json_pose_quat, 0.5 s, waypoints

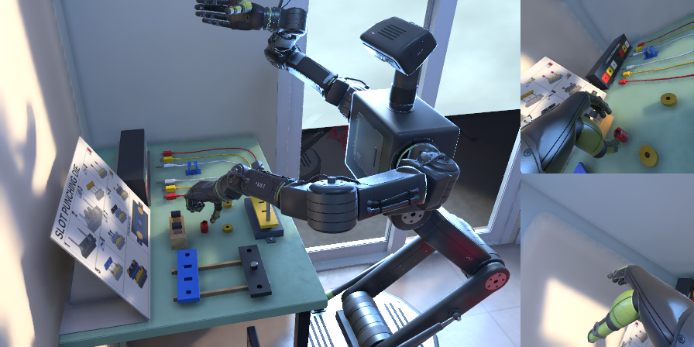R 468 -206 564, 85 51 17, 51 -86 2, 96, tips 15 -12 123, 21 106 124, 4 106 125, -13 107 122, -28 104 102. L 545 -25 64, 16 -17 -97, -69 68 -23, 48, tips 15 -15 125, 24 -78 126, 7 -78 125, -10 -40 66, -22 -39 59. Camera 608 1001 815, -18 -83 -52, -98 21 0
{"right": {"position": [0.468, -0.206, 0.564], "rotation": [0.197, -0.618, -0.177, -0.740], "gripper": 0.096, "thumb": [0.015, -0.012, 0.123], "index": [0.021, 0.106, 0.124], "middle": [0.004, 0.106, 0.125], "ring": [-0.013, 0.107, 0.122], "little": [-0.028, 0.104, 0.102]}, "left": {"position": [0.545, -0.025, 0.064], "rotation": [0.042, -0.384, 0.916, -0.110], "gripper": 0.048, "thumb": [0.015, -0.015, 0.125], "index": [0.024, -0.078, 0.126], "middle": [0.007, -0.078, 0.125], "ring": [-0.010, -0.040, 0.066], "little": [-0.022, -0.039, 0.059]}}

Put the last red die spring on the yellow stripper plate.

{"right": {"position": [0.469, -0.206, 0.564]}, "left": {"position": [0.544, -0.023, 0.031], "rotation": [0.045, -0.383, 0.916, -0.111], "gripper": 0.032, "thumb": [0.015, -0.023, 0.125], "index": [0.024, -0.068, 0.126], "middle": [0.007, -0.069, 0.125], "little": [-0.022, -0.040, 0.059]}}
